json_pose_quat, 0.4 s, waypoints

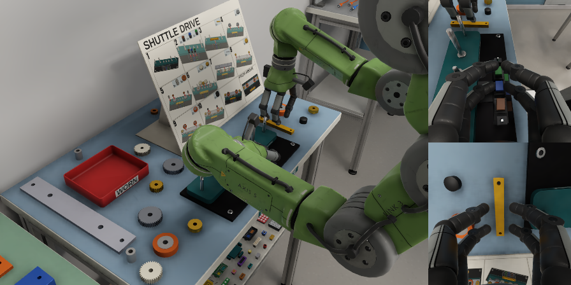R 429 -257 921, 0 -1 -100, 6 100 -1, 27, tips 18 -22 146, 18 22 146, -18 21 146, -18 -22 146. L 355 -51 935, -7 -82 -56, -100 8 1, 2, tips 18 9 146, 18 -9 146, -18 -13 147, -18 13 146. Base. Camera 35 637 1530, 45 -67 -59, -82 -57 2
{"right": {"position": [0.429, -0.257, 0.921], "rotation": [0.001, 0.031, 1.000, -0.004], "gripper": 0.027, "thumb": [0.018, -0.022, 0.146], "index": [0.018, 0.022, 0.146], "middle": [-0.018, 0.021, 0.146], "ring": [-0.018, -0.022, 0.146]}, "left": {"position": [0.355, -0.051, 0.935], "rotation": [0.347, 0.601, -0.648, 0.315], "gripper": 0.002, "thumb": [0.018, 0.009, 0.146], "index": [0.018, -0.009, 0.146], "middle": [-0.018, -0.013, 0.147], "ring": [-0.018, 0.013, 0.146]}, "base": [0.000, 0.000, 0.000]}

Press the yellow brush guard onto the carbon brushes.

{"right": {"position": [0.429, -0.257, 0.893], "rotation": [0.002, 0.031, 1.000, -0.005], "gripper": 0.023, "thumb": [0.018, -0.018, 0.146], "index": [0.018, 0.019, 0.146], "middle": [-0.018, 0.018, 0.146], "ring": [-0.018, -0.018, 0.146]}, "left": {"rotation": [0.348, 0.600, -0.648, 0.315], "gripper": 0.024, "thumb": [0.018, 0.020, 0.147], "index": [0.018, -0.020, 0.147], "middle": [-0.018, -0.021, 0.147], "ring": [-0.018, 0.020, 0.147]}}
